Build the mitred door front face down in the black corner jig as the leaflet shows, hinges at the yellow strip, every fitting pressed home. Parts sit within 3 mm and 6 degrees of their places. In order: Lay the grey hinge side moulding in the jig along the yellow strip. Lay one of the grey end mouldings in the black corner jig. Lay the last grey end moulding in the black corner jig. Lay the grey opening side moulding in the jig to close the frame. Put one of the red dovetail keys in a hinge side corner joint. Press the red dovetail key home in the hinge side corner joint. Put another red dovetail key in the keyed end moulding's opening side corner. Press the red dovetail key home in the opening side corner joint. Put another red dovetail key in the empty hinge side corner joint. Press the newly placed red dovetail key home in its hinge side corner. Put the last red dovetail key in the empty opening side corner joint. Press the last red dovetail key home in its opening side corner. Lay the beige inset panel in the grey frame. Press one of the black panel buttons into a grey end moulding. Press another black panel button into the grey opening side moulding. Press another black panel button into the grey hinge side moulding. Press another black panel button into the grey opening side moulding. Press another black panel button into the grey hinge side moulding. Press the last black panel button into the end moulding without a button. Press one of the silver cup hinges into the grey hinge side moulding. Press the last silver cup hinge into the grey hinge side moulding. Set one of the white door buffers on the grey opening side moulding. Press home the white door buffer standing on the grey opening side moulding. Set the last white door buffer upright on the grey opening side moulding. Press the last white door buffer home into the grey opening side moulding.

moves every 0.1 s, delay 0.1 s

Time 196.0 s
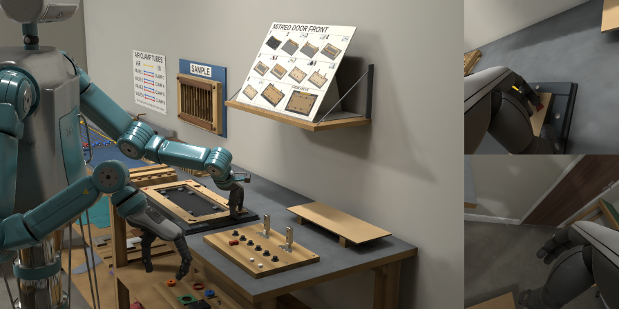C514 R463629535500600500595500468055t515512624i521582625m504582626e375612533 L503657690509599495474497403020t516478606i517429607m507456574e425599697

L500503500499500501500
hold
hold
L499501500i499499502
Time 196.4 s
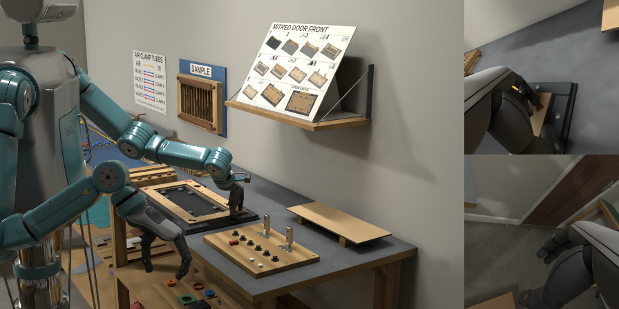C514 R463629535500600500595500468055t515512624i521582625m504582626e375612533 L503657690508599494474497403020t516478606i517429606m507456574e425599697

L499498500
L499493500
L499486501500501500500i500499501
L496473504500503500500
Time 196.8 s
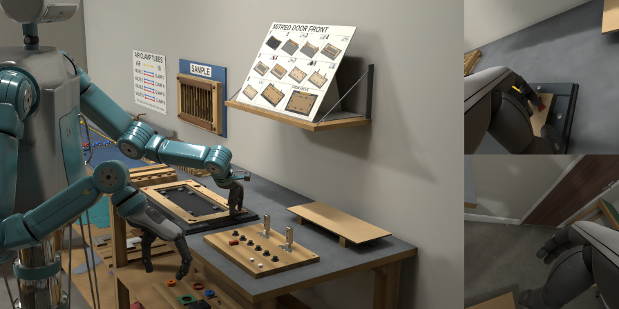C514 R463629535500600500595500468055t515512624i521582625m504582626e375612533 L503655690508599494474496404020t516478606i517428608m507456574e425599697

L490463509501506501500i500500499e493500527
L480455516501512501500e486500541
L472451523502517501500e479498550
L468449526502519502500e477493552
